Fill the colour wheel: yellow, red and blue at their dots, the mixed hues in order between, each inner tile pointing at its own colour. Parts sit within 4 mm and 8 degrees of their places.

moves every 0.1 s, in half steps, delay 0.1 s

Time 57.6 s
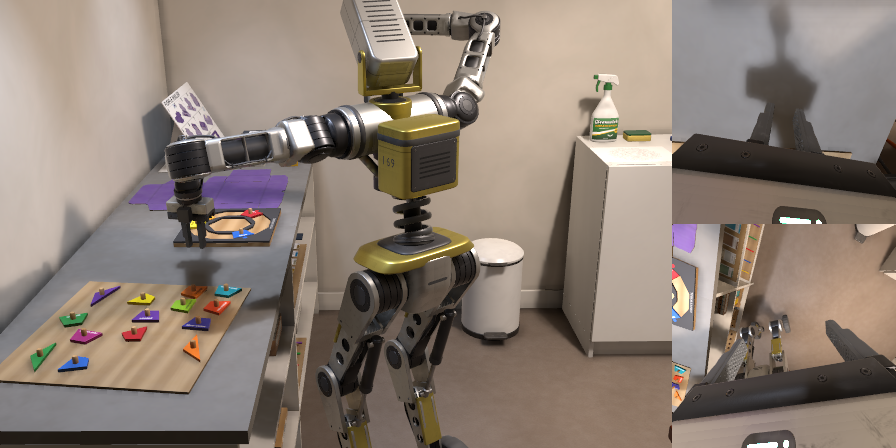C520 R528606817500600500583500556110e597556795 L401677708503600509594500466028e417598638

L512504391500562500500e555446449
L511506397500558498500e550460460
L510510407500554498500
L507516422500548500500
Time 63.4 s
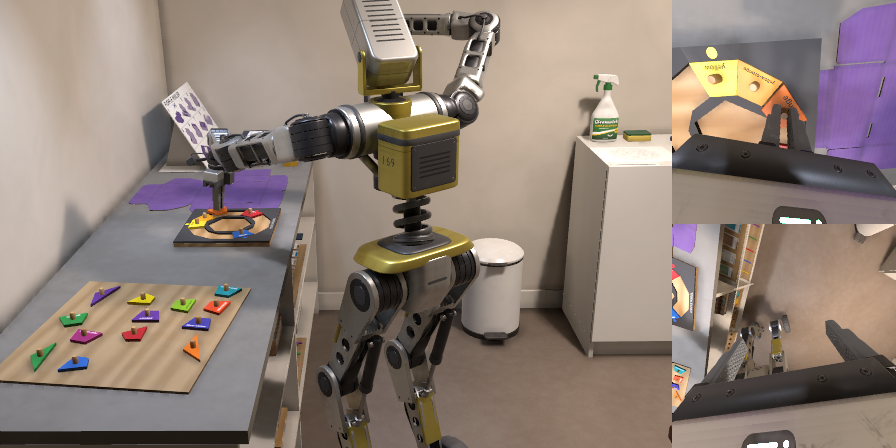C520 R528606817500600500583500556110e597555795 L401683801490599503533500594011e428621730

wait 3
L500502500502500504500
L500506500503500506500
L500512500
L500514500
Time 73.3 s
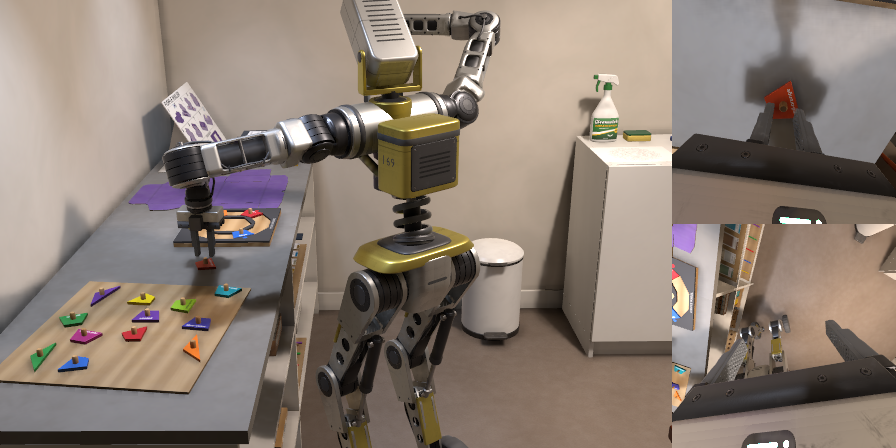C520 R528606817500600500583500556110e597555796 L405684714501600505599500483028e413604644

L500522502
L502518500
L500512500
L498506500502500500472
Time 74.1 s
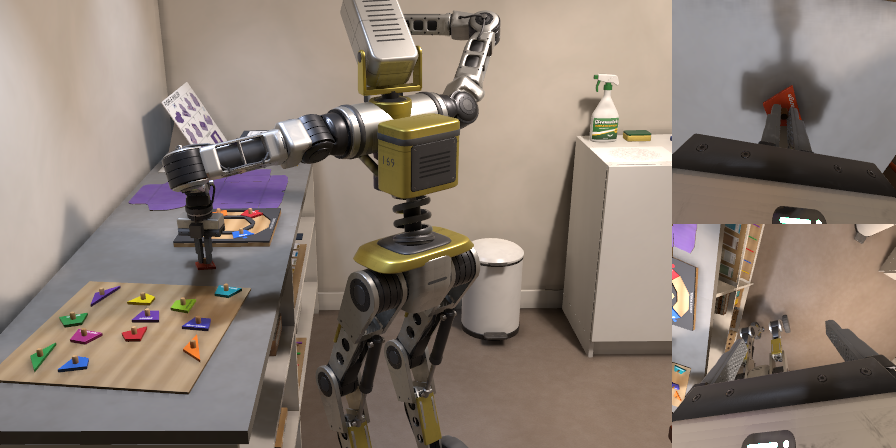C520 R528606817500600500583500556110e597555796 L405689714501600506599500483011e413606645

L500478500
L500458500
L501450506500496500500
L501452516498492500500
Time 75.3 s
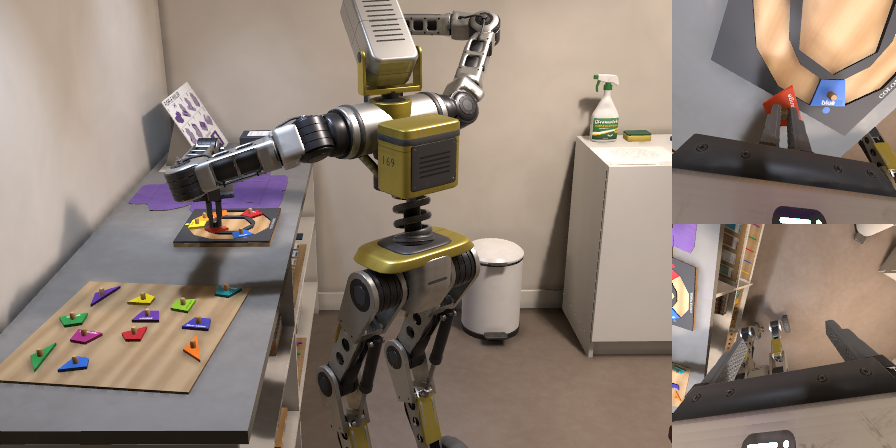C520 R528606817500600500583500556110e597555795 L408676749499600505595500531011e407621671

L511500618500460500500
L511500620500460500500
L511500620502458502500
L512500616502458502500
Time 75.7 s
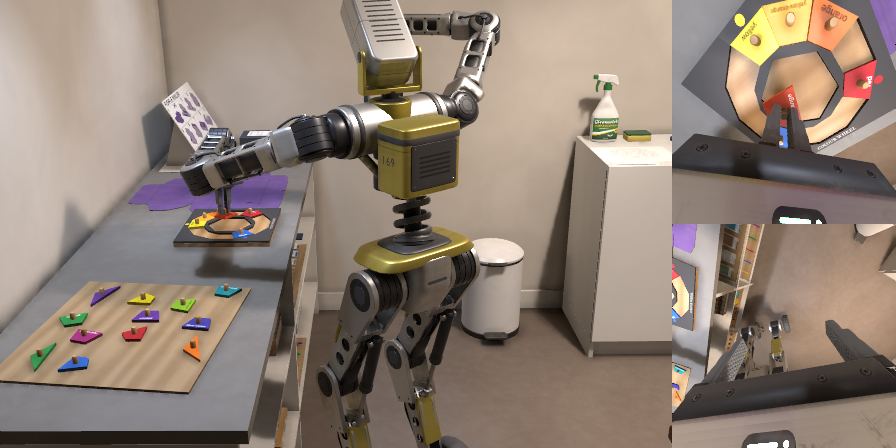C520 R528606817500600500583500556110e597555795 L411676776497600504581500559011e411626699

L511502605502462500500
L510502593502466500500
L505506573502472500500
L503510551502478500500
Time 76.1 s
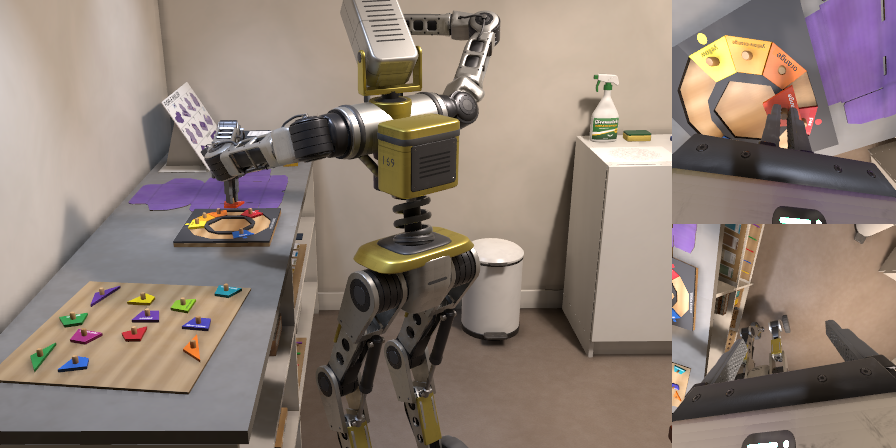C520 R528606817500600500583500556110e597555795 L413676798496600503561500579011e422624723

L499518528502488502500
L499526512500494502500
L500526504500498500500
L500522502
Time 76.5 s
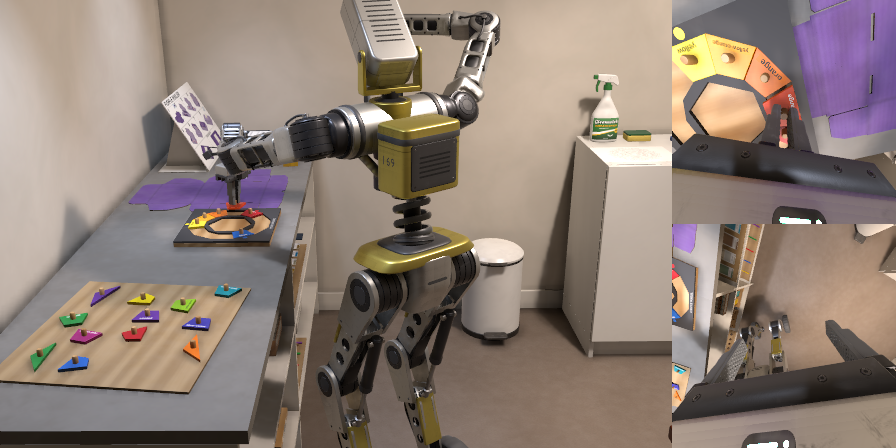C520 R528606817500600500583500556110e597555795 L413681803495600503553500585011e429622731

L500514500
hold
hold
hold
hold
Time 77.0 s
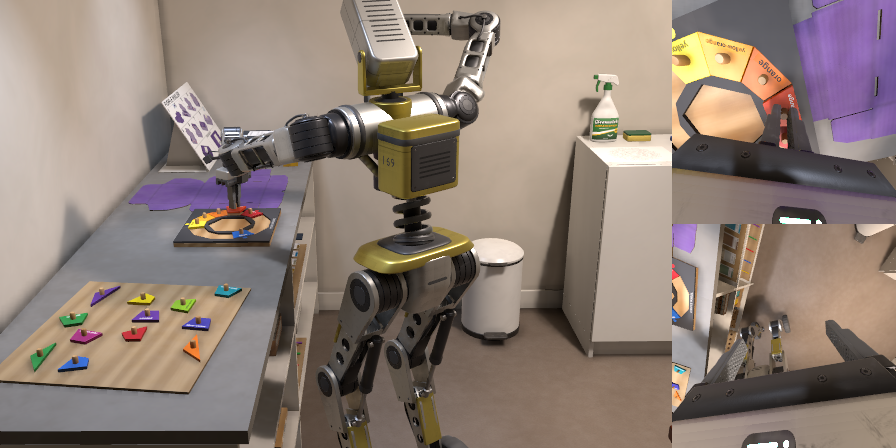C520 R528606817500600500583500556110e597555795 L413683803495600503554500584011e430624731

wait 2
L500502500
L500506502
L502512502
L502514500
L500510500
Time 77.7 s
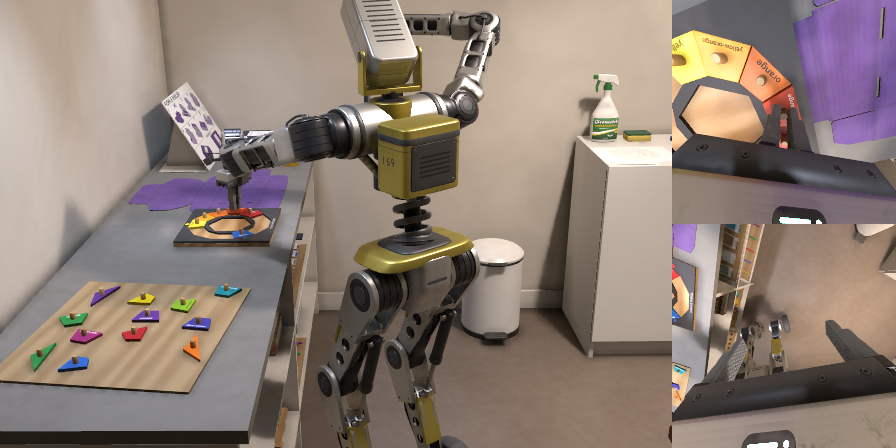C520 R528606817500600500583500556110e597555795 L414685804495600503554500584011e430624732

L500508500
L500504500
hold
hold
L500500500500500500517
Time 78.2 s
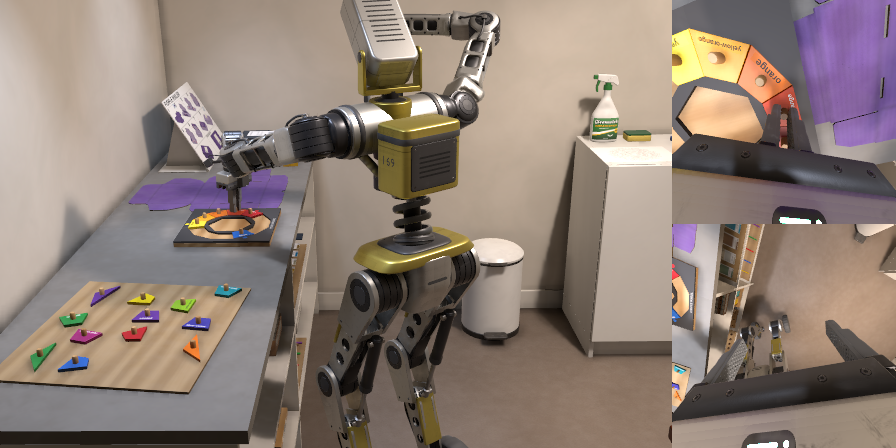C520 R528606817500600500583500556110e597555795 L414686804495600503554500584011e431625732

hold
hold
hold
L498492500
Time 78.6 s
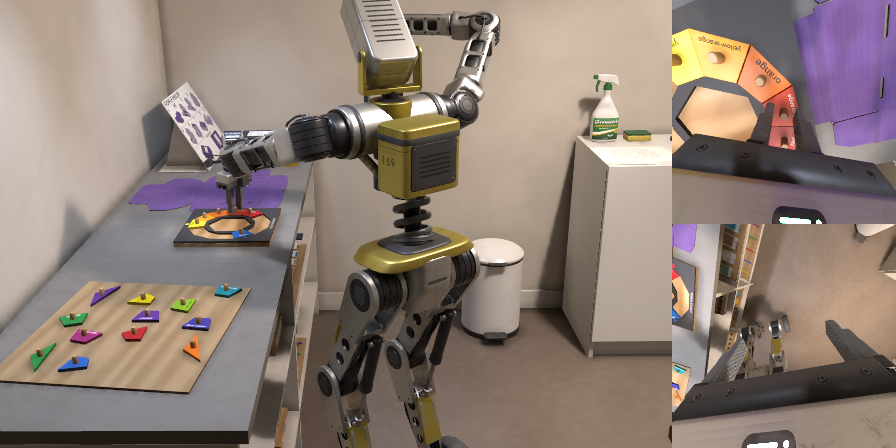C520 R528606817500600500583500556110e597555795 L414686804495600503554500584028e431625732

L498476500
L498464496
L497464490500502500500
L492474473500504500500
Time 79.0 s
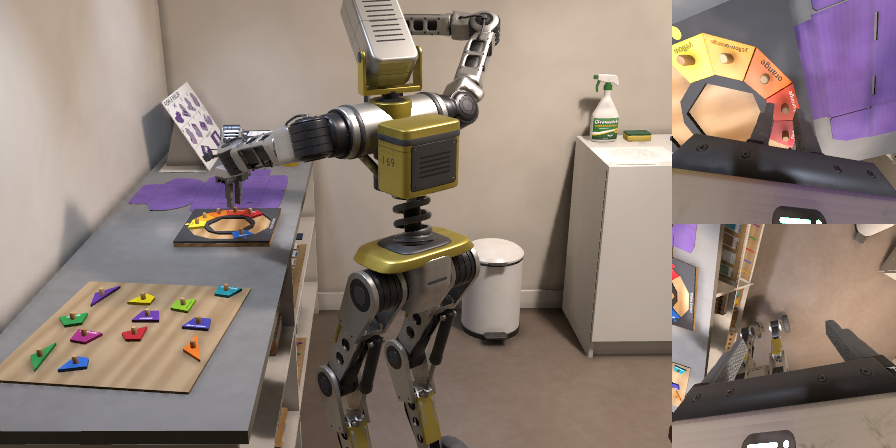C520 R528606817500600500583500556110e597555795 L413680803495600503554500584028e429623731

L484484450500506498500
L477494426500508498500
L470498405498508498500
L468500391498510498500
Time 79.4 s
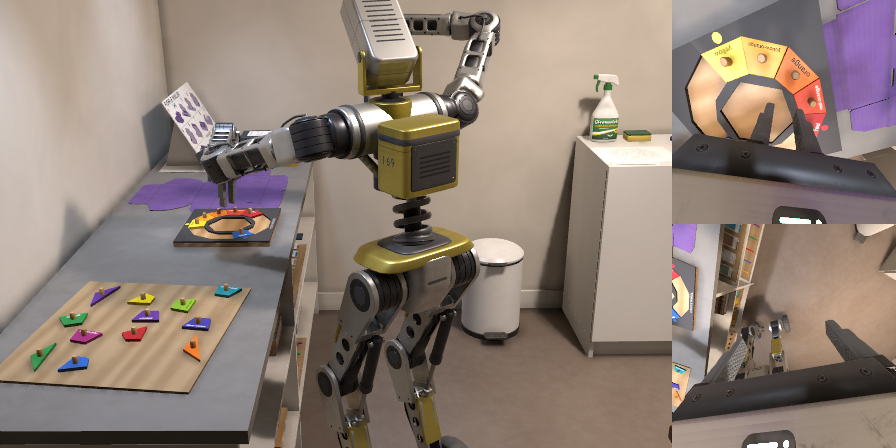C520 R528606817500600500583500556110e597555795 L409677790496600503558500581028e420624719

L466500384498510498500
L465500380498510500500
L463502380498510500500
L463502382500508498500
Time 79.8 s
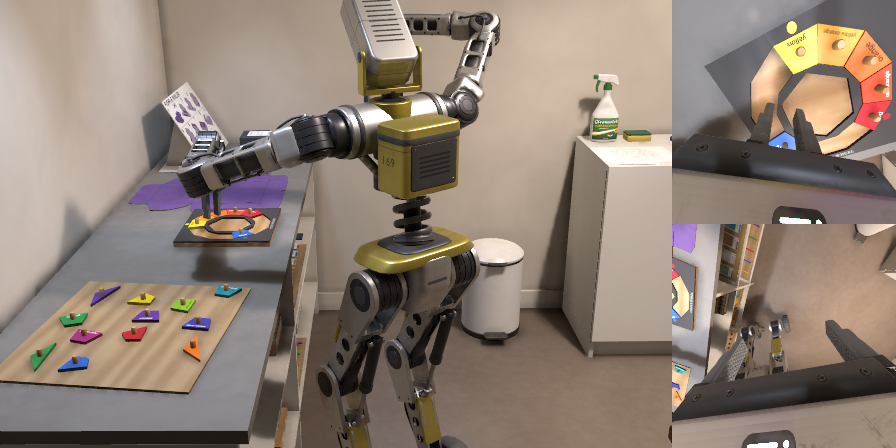C520 R528606817500600500583500556110e597555796 L401677764496600503564500577028e410625694

L463500382500508498500
L464500382498510498500
L464500382498510498500
L463500382498510498500
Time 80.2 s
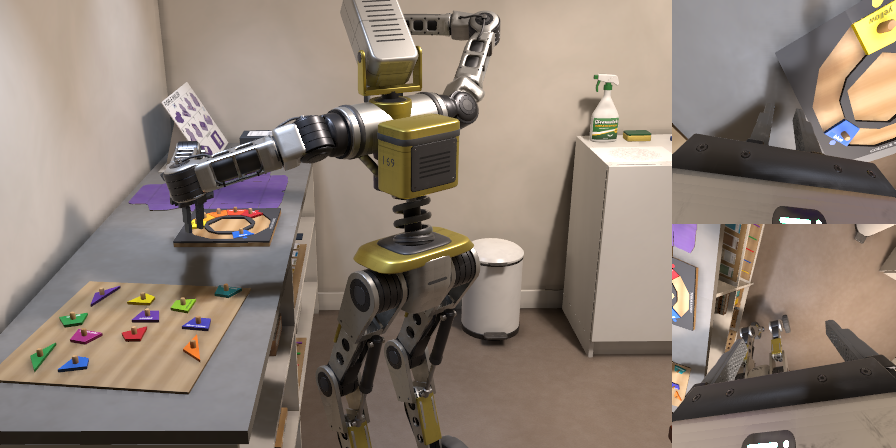C520 R528606817500600500583500556110e597555796 L393677738498600503569500572028e408620668

L463500382498510500500
L464502382498508500500
L465500380500508498500
L463500380500510498500
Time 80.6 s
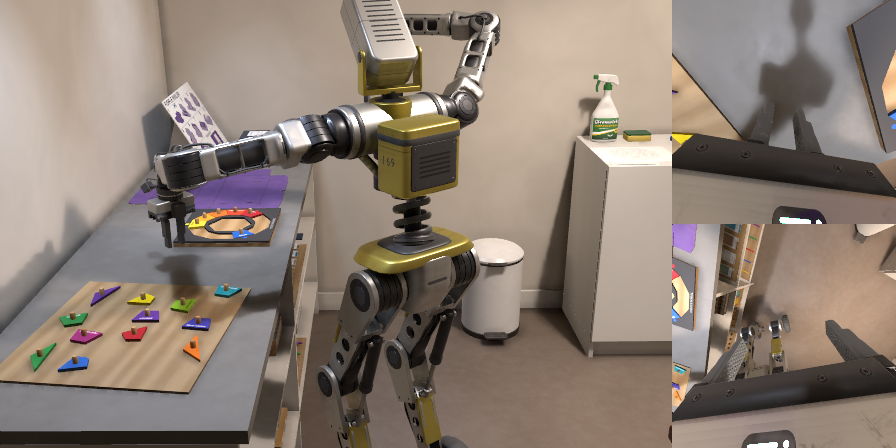C520 R528606817500600500583500556110e597555796 L385677711498600502574500567028e412607647

L463500382498510500500
L463500382498508500500
L463500382498508500500
L463500382498510500500
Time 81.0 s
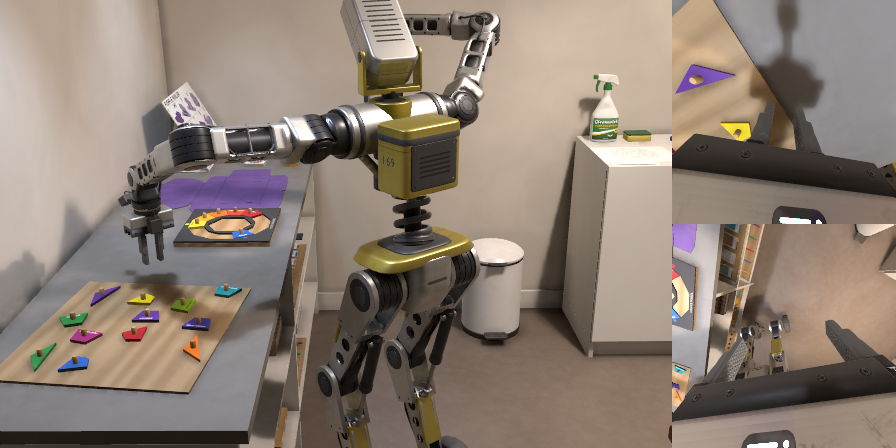C520 R528606817500600500583500556110e597555795 L378677688499600502578500562028e419592636

L464500382500510500500
L464500382500510500500
L463500382498510500500
L463502382498510500500
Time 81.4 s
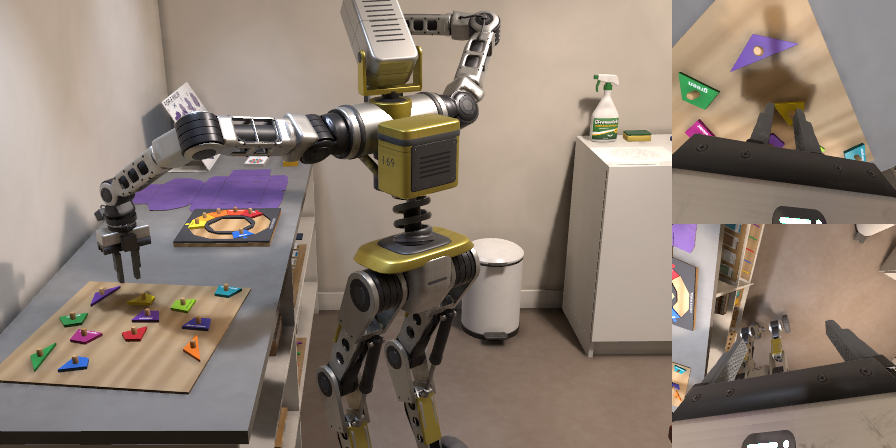C520 R528606817500600500583500556110e597555795 L369677658499600501583500556028e424585631

L463504382498510500500
L464506386498510500500
L467510395500510500500
L472514407500510500500
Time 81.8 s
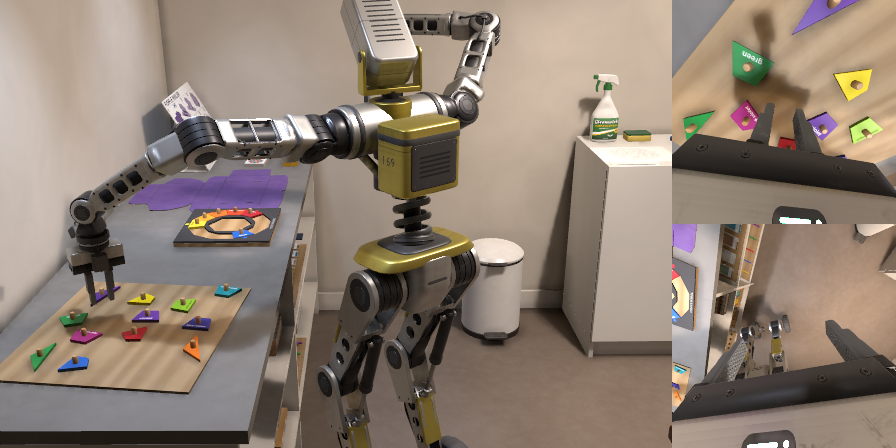C520 R528606817500600500583500556110e597555795 L361678632500600501587500550028e424587631

L477518426498508500500
L483518446
L491516467498502500500
L495512484498502500500
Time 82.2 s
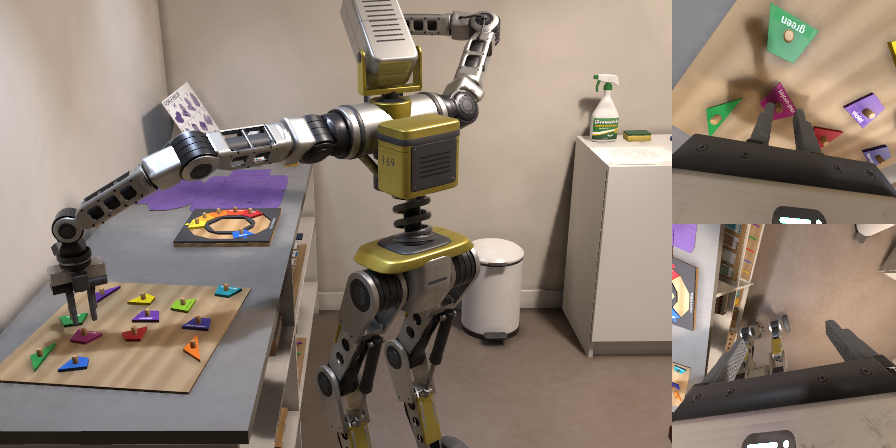C520 R528606817500600500583500556110e597555795 L356682618500600501589500546028e420596634

hold
hold
hold
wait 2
L498510500
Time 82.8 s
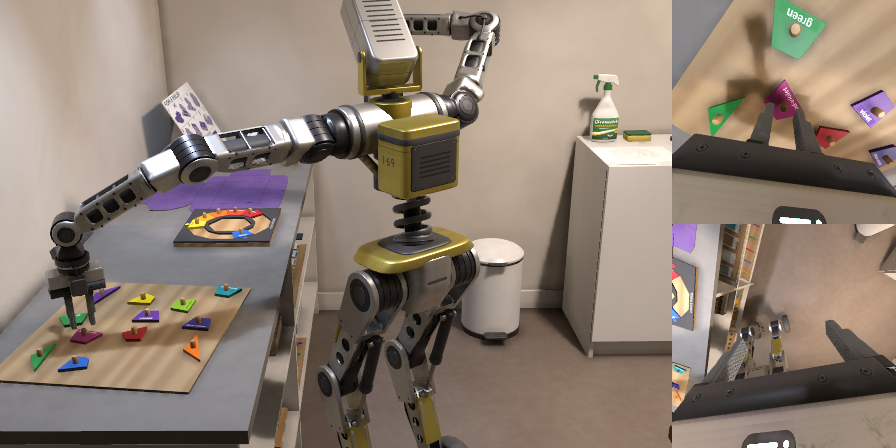C520 R528606817500600500583500556110e597555795 L356683617500600500589500545028e419598636

L498518500
L498522500
L500520500
L500512500
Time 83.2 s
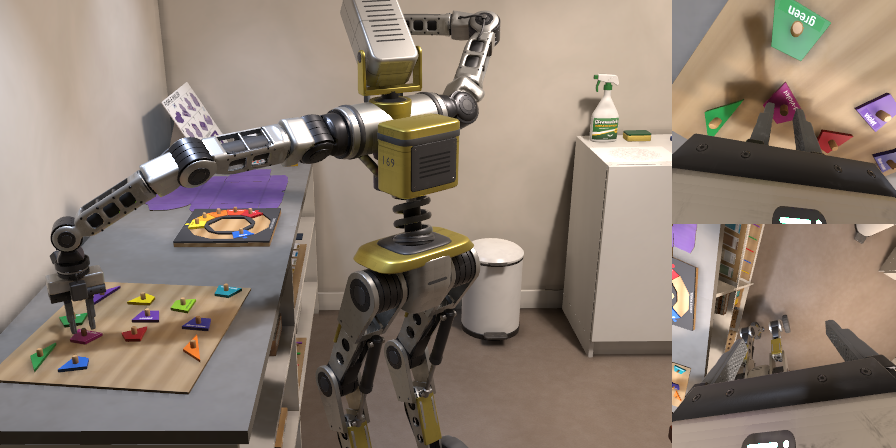C520 R528606817500600500583500556110e597555795 L356685617500600500589500546028e417601637

L500506500500500500472
hold
hold
L500500500
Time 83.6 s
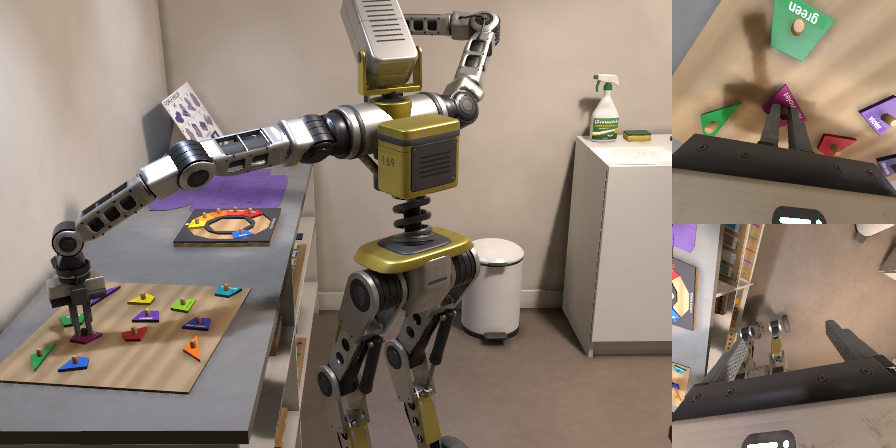C520 R528606817500600500583500556110e597555795 L356688617500600500589500546011e417602638

L500498500
L500482500
L500462500
L503454506500502500500
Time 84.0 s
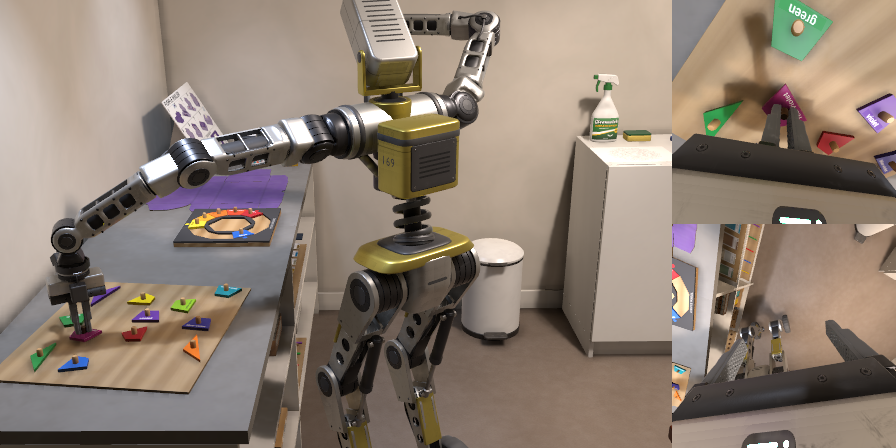C520 R528606817500600500583500556110e597555795 L356685616500600500589500546011e417601638

L509458515
L515470533502506500500e527464472
L525480556502510500500e531462471
L535488581500512500500e530460475
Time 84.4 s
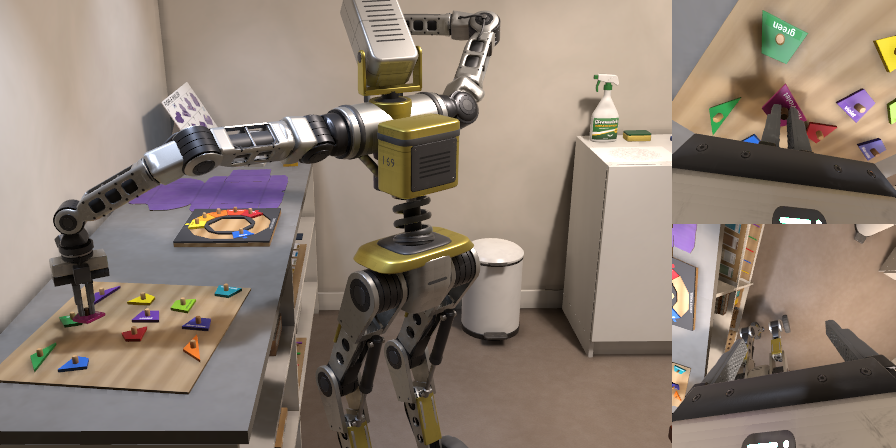C520 R528606817500600500583500556110e597555795 L358677622500600500591500542011e422593632

L543496596500512500500
L551500607500512500500
L552500613500514498500
L552500615502514498500
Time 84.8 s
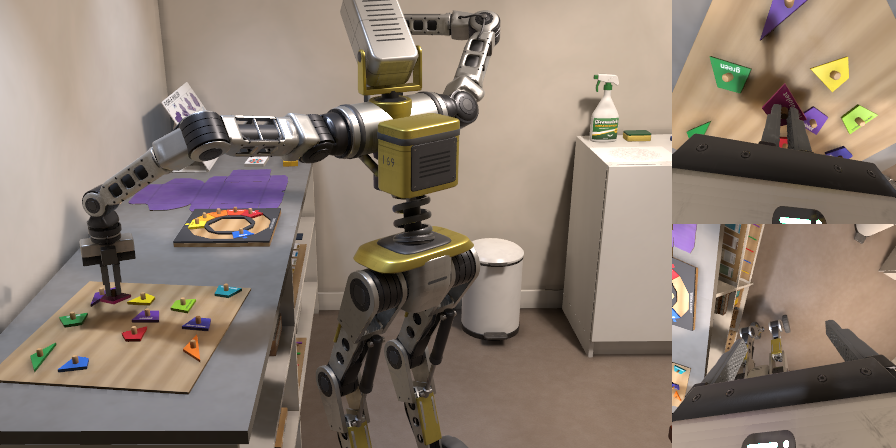C520 R528606817500600500583500556110e597555796 L368676644499600499594501533011e428584628

L552502615502514498500
L552502613500514498500
L552500613500514500500
L552500613502514500500
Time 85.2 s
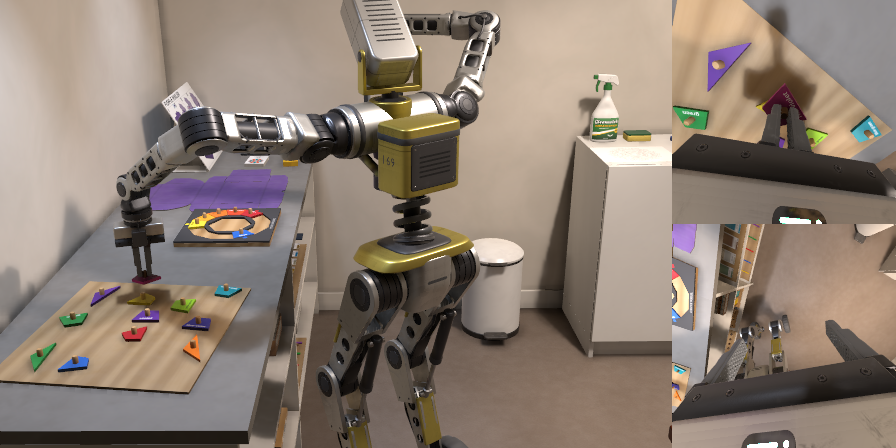C520 R528606817500600500583500556110e597555796 L378676666500600500597500524011e426582630

L552500613500512498500
L550500613500512498500
L550500613500514500500
L550500611500514500500
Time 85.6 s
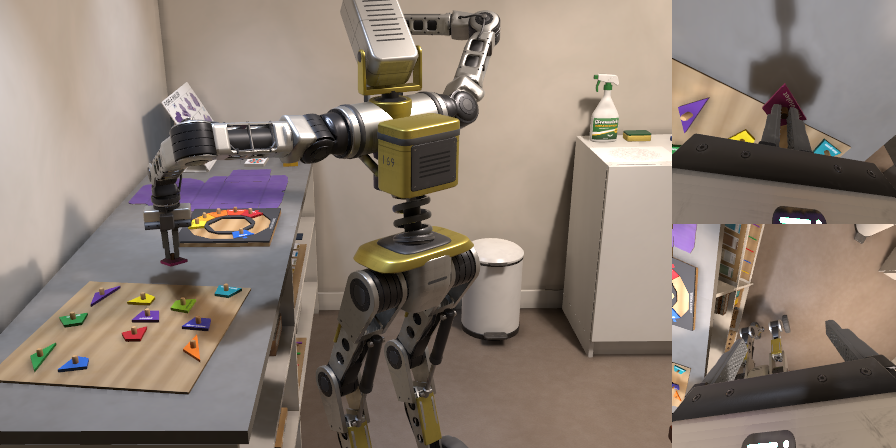C520 R528606817500600500583500556110e597555796 L391676695500600500599500513011e420589635

L550500611502514500500
L550500613502514500500
L550500613500514500500e468584583
L552500613500514500500e473574596
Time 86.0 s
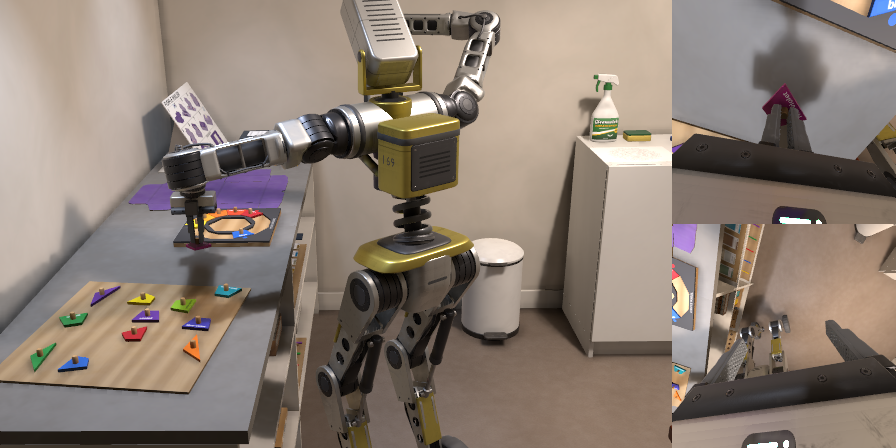C520 R528606817500600500583500556110e597555796 L402676720500600500600500502011e412607647

L550500613500514500500
L550500613500514500500
L552500613502514500500
L552502613502514500500
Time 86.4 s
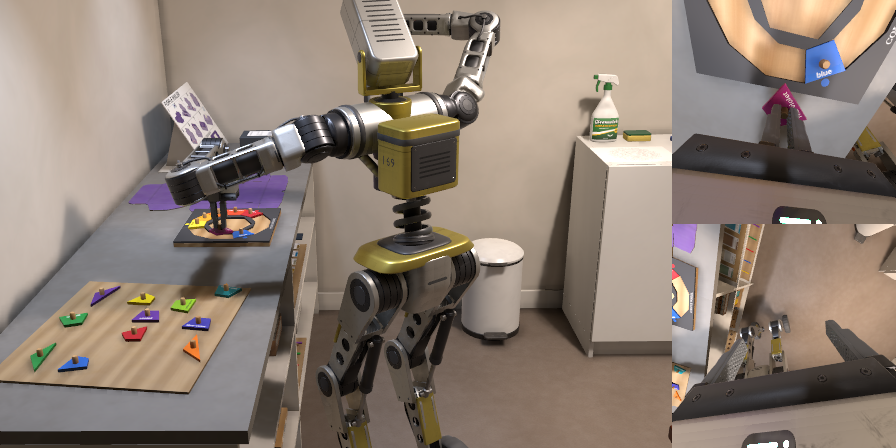C520 R528606817500600500583500556110e597555795 L413676745500600500600500491011e408622670

L552500613500512500500
L552500613500512500500
L550500611502514500500
L547500603502514500500
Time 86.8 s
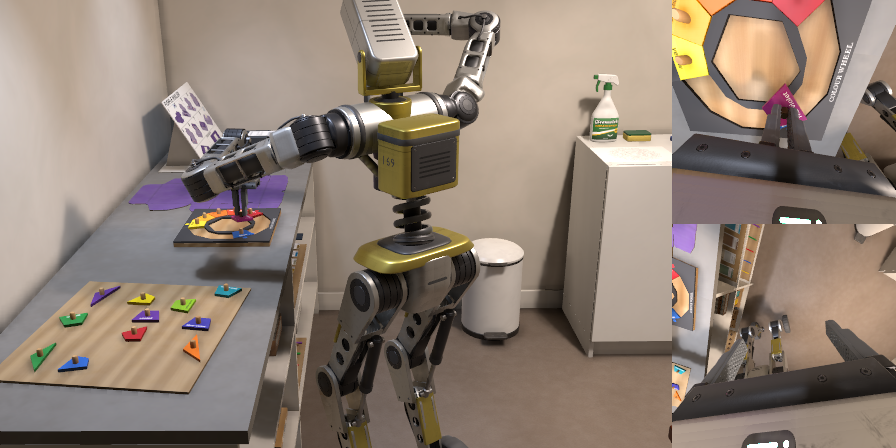C520 R528606817500600500583500556110e597555795 L425676770500600499598500481011e412629696

L540502590502512500500
L532506569502510500500
L522510548502508500500
L512518527
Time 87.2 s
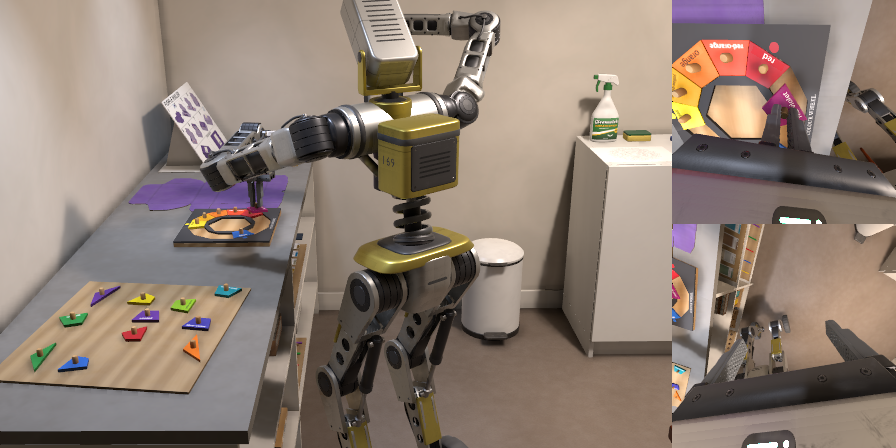C520 R528606817500600500583500556110e597555795 L433677788500600500596500473011e420629716

L505522512
L502526504
L500522500
L500514498
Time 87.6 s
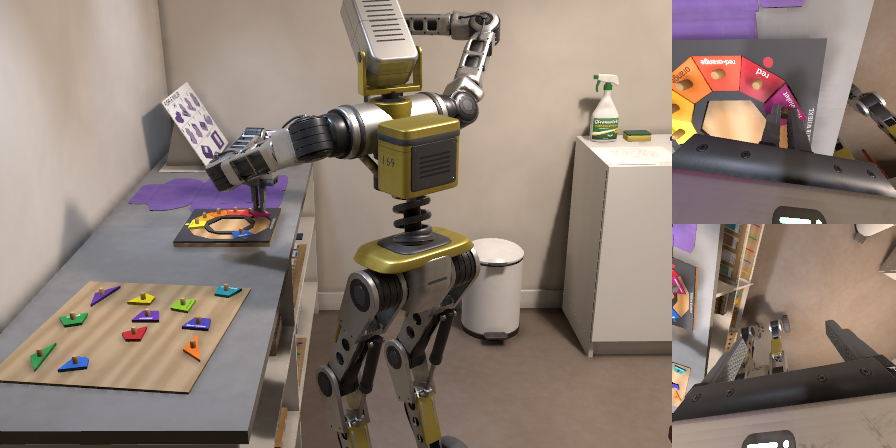C520 R528606817500600500583500556110e597555795 L434682791500600500596500472011e423630719

hold
hold
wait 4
L498502500500502500500
L498506498
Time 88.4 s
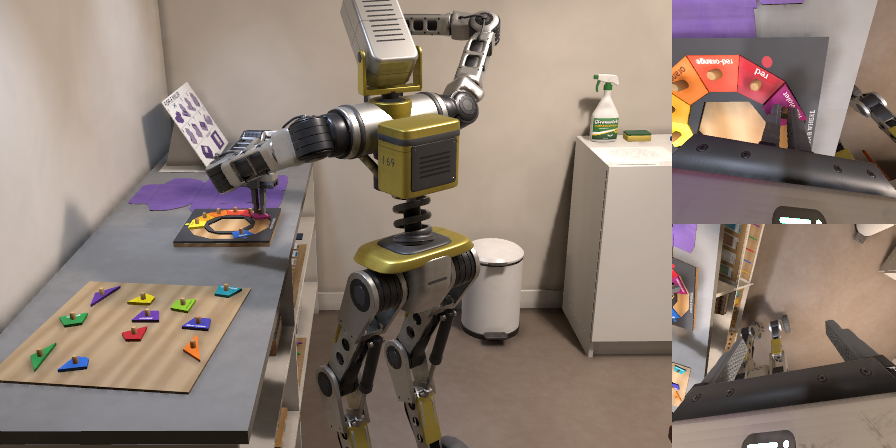C520 R528606817500600500583500556110e597555795 L434683790500600501596500472011e423631719

L498510498500502500500
L500514498
L500514500
hold
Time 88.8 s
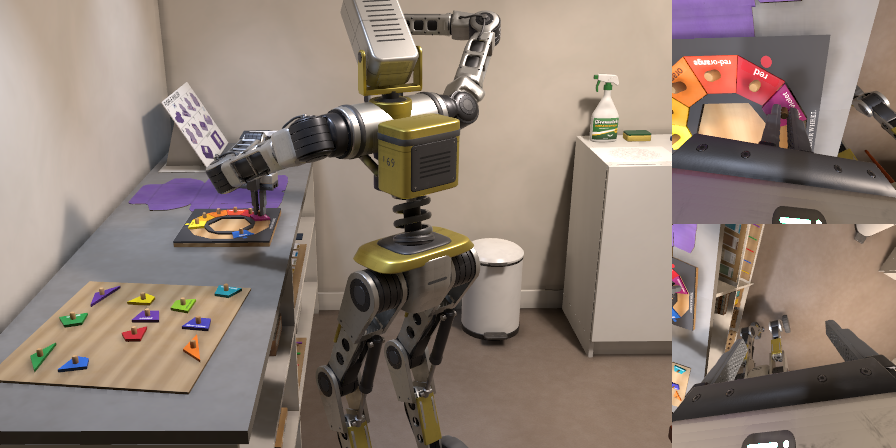C520 R528606817500600500583500556110e597555795 L434684790500600501596501470011e423631719

hold
L498510498
hold
hold
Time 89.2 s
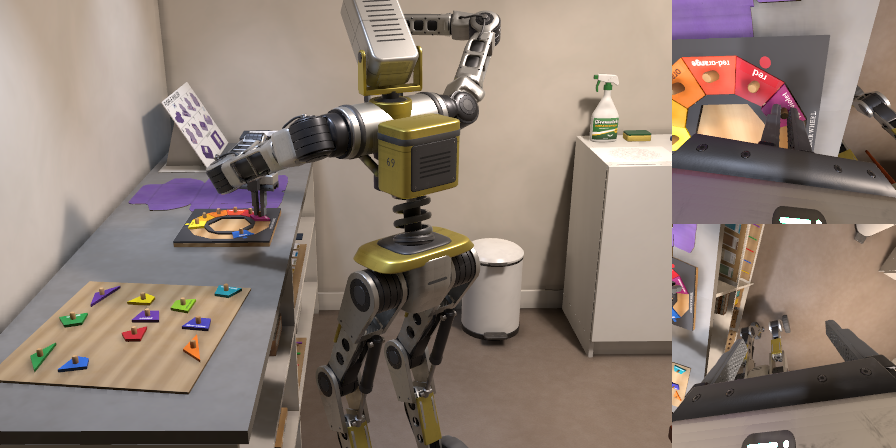C520 R528606817500600500583500556110e597555796 L434685790500600501595501470011e423631719

L498498498
L498490498
L498488500
L500488502
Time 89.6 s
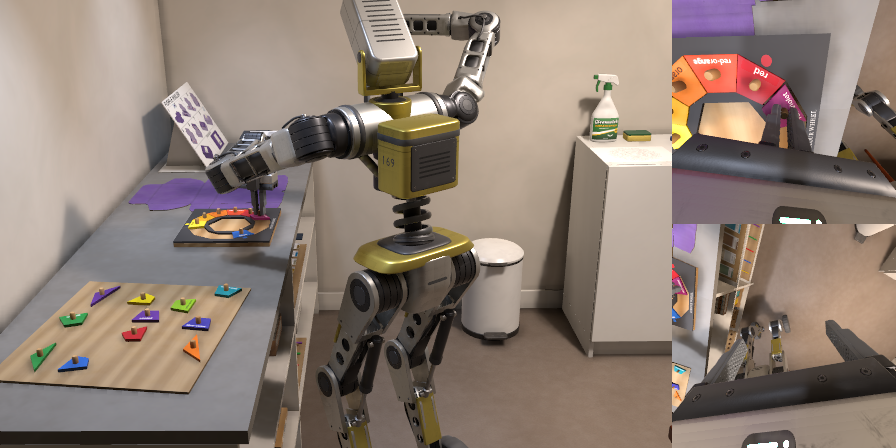C520 R528607817500600500583500556110e597555796 L434684790500600501596500470011e423631718

hold
hold
hold
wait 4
L500502500506500497500
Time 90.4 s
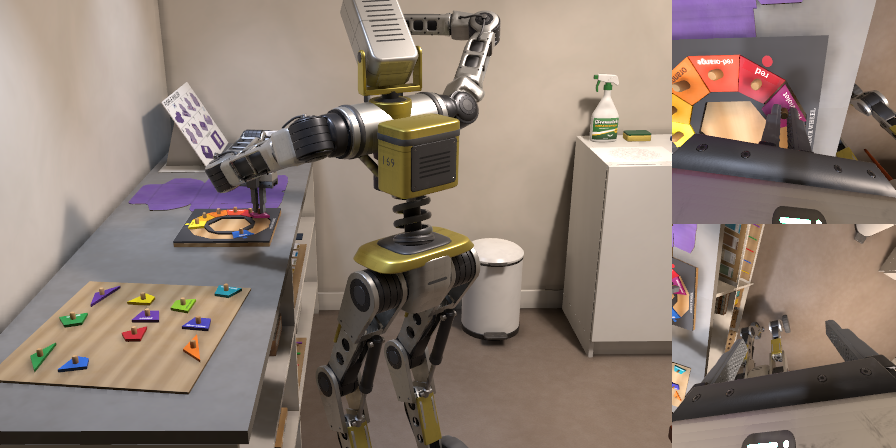C520 R528606817500600500583500556110e597555795 L434683790500600501596500470011e422630719

L502502502512498495500
L502502502513498493500
L502504502511498493500
L502510502
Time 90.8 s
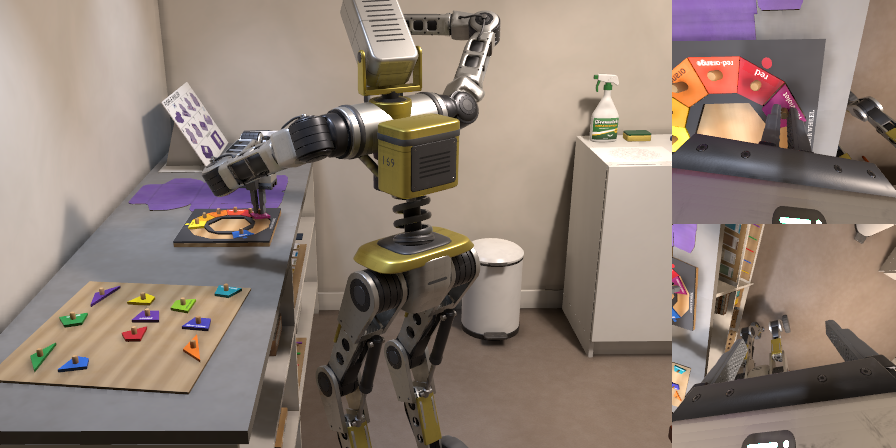C520 R528606817500600500583500556110e597555795 L434683790504600508596499471011e421632715

L500514500
L500512500
L500508500
hold
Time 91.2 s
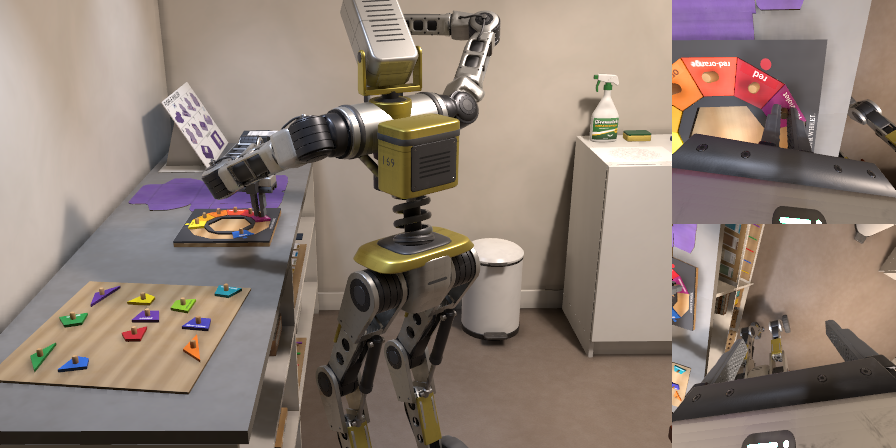C520 R528606817500600500583500556110e597555795 L434686791505599510596498472011e421633714

hold
L500502500500500500517
hold
hold
L500500500
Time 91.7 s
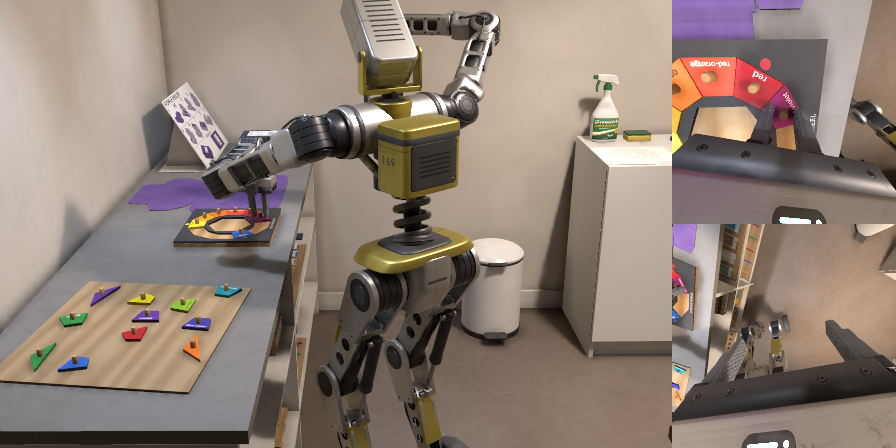C520 R528606817500600500583500556110e597555795 L434686791505599510596498472028e421633714

L500490500
L500474500
L498466496
L495466488500502500500
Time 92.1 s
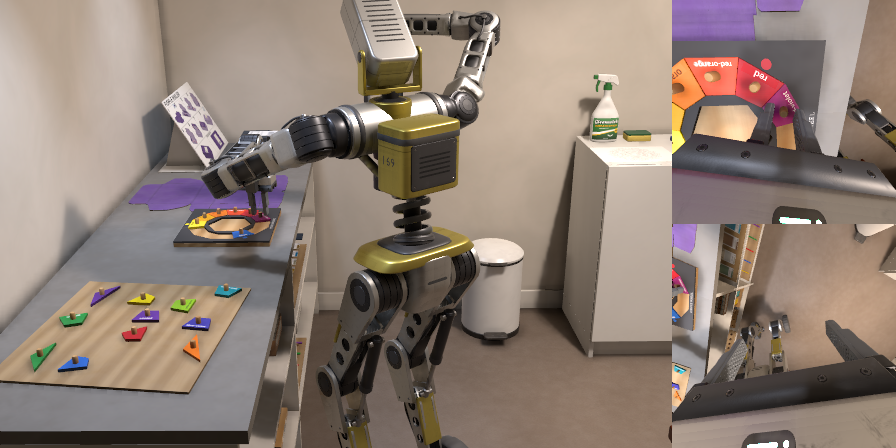C520 R528606817500600500583500556110e597555795 L434684791505599510596498472028e420632714

L489472471498504502500
L483484448496506502500
L473492423496508502500
L465498400496510502500
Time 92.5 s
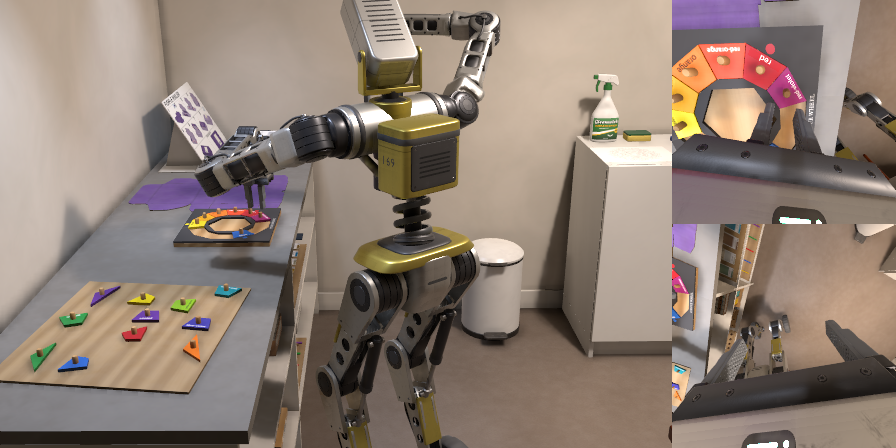C520 R528606817500600500583500556110e597555795 L432677784504600509595499469028e417630709

L462500388496510502500
L459502382494508501500
L459500378494508501500
L459500378496508502500
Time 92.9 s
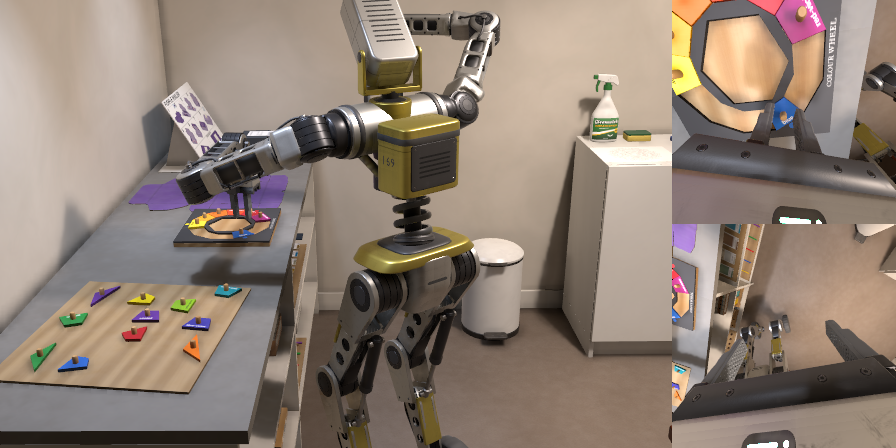C520 R528606817500600500583500556110e597555796 L425677763503600506593499463028e409627686

L457502378496508502500
L459502378496508502500
L459500376496506502500
L459500376496504502500
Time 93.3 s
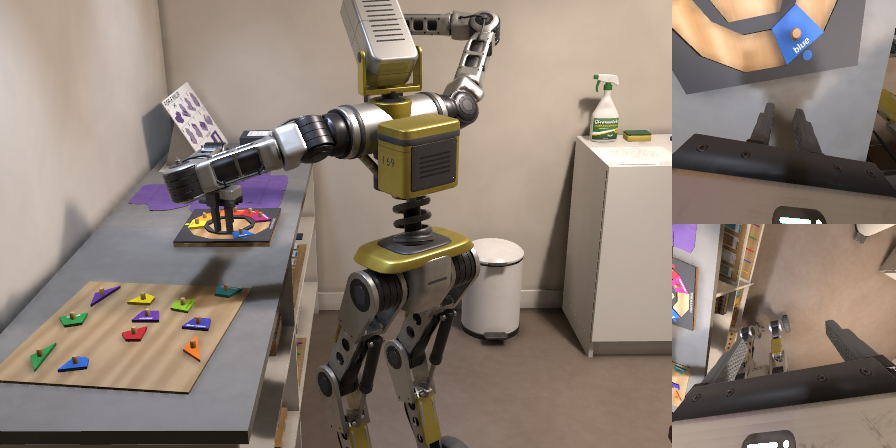C520 R528606817500600500583500556110e597555796 L414677733501600503590500457028e409617659

L459500378498504500500
L461500378498504500500
L461500376
L461500376498502502500
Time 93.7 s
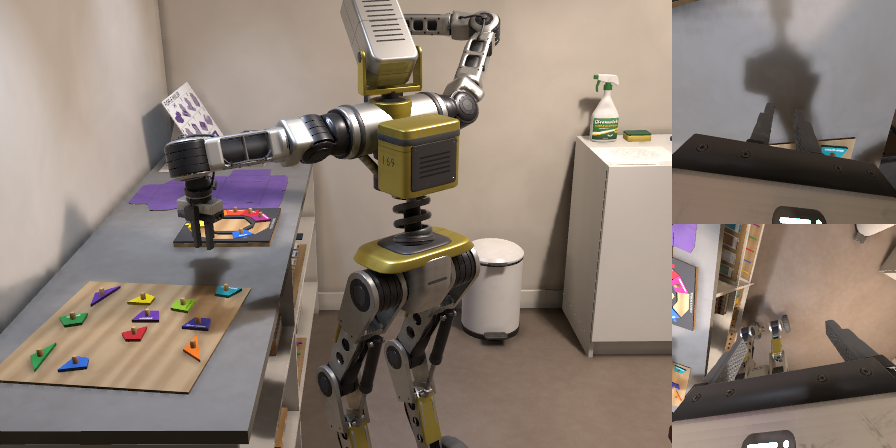C520 R528606817500600500583500556110e597555796 L405677705501600501589500454028e417596638

L459500378
L461500378
L461500376e545456474
L463502376e541476474
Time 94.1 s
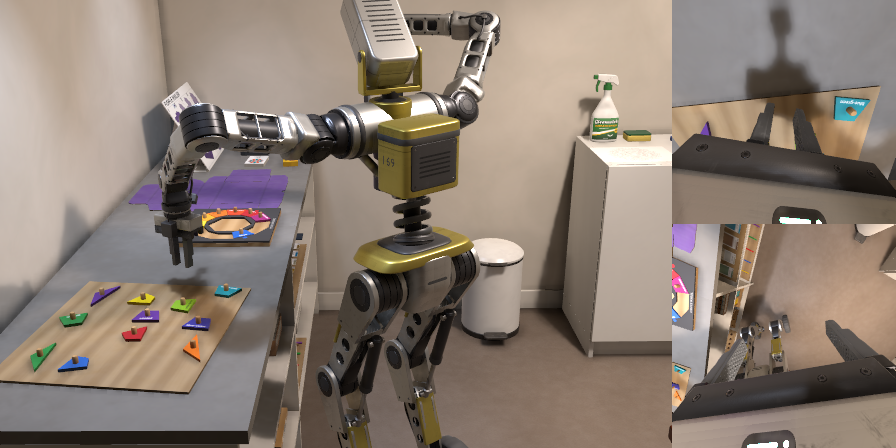C520 R528606817500600500583500556110e597555796 L397677678500600500588500453028e428579629

L464506382500502500500
L466510390
L470514405
L479516424
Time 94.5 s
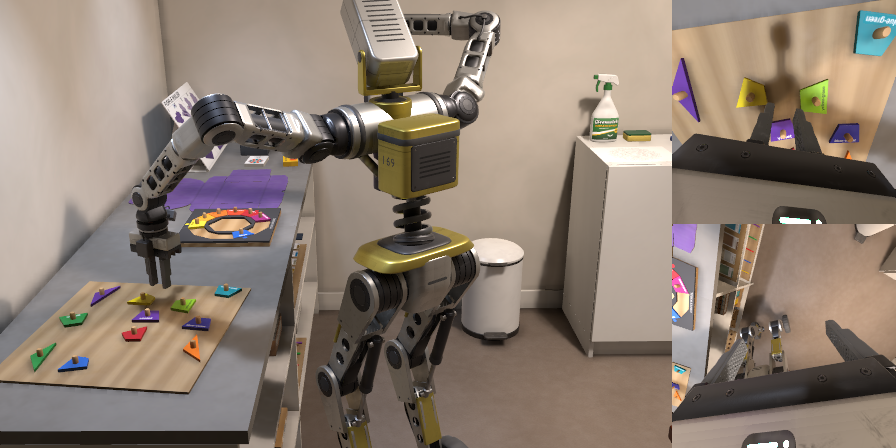C520 R528606817500600500583500556110e597555796 L390678654500600501588500453028e435576624

L485518446
L491518467
L495512484
hold
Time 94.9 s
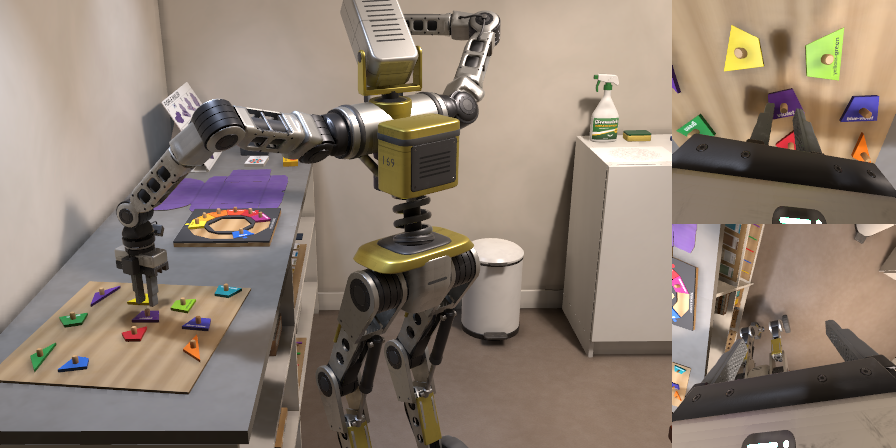C520 R528606817500600500583500556110e597555796 L385682638500600500588500452028e436578623

hold
hold
hold
hold
L500512500
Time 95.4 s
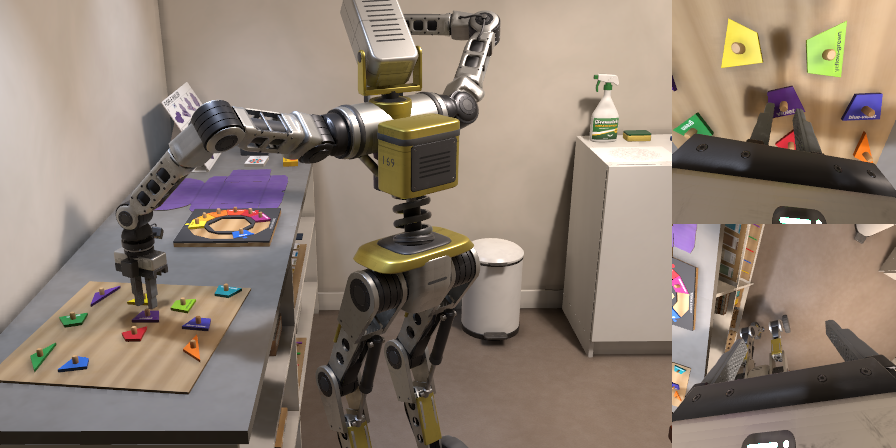C520 R528606817500600500583500556110e597555796 L385683638500600500588500452028e435578623

L498522502
L498522502
L500518500
L502512500
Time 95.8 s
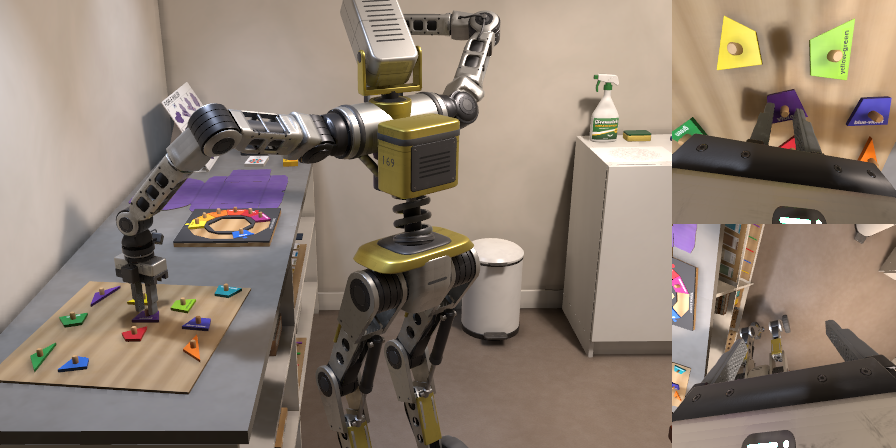C520 R528606817500600500583500556110e597555795 L385687638500600500588500452028e433580624

L500506500500500500472
hold
hold
hold
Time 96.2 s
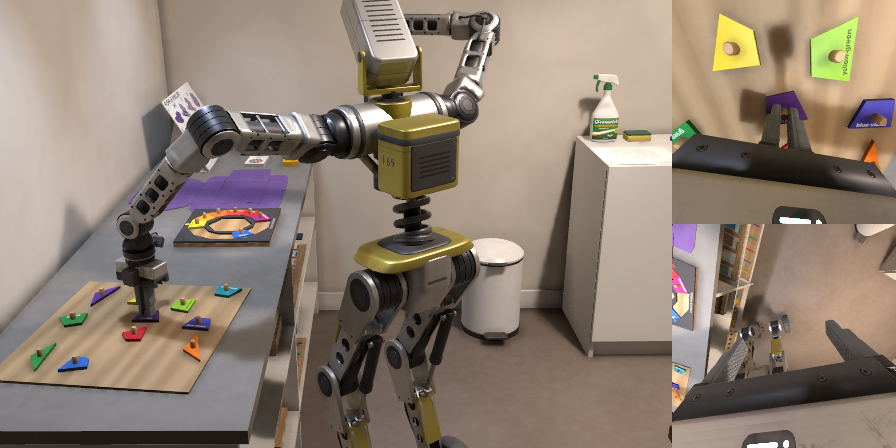C520 R528606817500600500583500556110e597555795 L385688638500600500588500452011e433581624

L500498500
L500480500
L500462500
L502454504
L505456516500498500500
